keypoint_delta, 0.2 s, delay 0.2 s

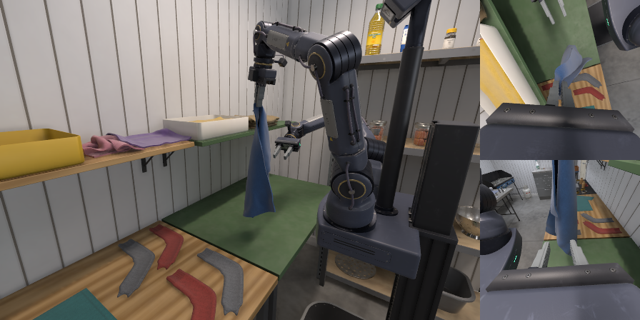R 184 256 1003, -48 40 -78, -85 0 52, 40. L 67 22 865, -9 98 17, 45 19 -87, 5. Base. Camera 585, 0 27 96, 100 -1 0

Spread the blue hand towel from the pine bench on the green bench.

R494518484499481494505481487 L497506499505500501517503496 B500500500
